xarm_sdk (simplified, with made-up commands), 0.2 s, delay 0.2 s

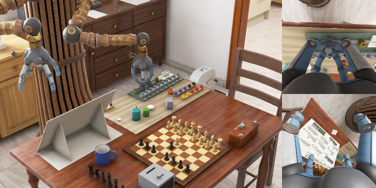R 450 -498 1089, 0 0 -100, 0 100 0, 195, tips 0 -110 179, 109 0 179, 0 109 179, -109 0 179. L 489 197 830, 0 0 -100, -73 69 0, 18, tips 0 17 180, 19 0 179, 0 -20 180, -19 0 179. Base. Camera 2087 -1455 2042, -61 62 -49, 72 70 -1
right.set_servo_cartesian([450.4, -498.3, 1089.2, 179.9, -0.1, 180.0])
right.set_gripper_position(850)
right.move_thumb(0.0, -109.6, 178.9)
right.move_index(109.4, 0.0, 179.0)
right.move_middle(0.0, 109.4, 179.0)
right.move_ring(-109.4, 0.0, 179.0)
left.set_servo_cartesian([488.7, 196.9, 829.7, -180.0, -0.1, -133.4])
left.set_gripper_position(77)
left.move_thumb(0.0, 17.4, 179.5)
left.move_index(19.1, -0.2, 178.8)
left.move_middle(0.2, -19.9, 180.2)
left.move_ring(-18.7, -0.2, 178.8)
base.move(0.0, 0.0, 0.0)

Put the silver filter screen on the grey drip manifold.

right.set_servo_cartesian([450.3, -498.3, 1089.2, 180.0, -0.1, 180.0])
left.set_servo_cartesian([488.7, 196.8, 826.2, -179.9, -0.1, -133.4])
left.set_gripper_position(14)
left.move_thumb(0.0, 1.4, 170.5)
left.move_index(-3.2, -0.1, 165.7)
left.move_middle(0.1, 5.9, 164.4)
left.move_ring(3.3, -1.1, 165.8)
base.move(-0.1, 0.1, 0.0)
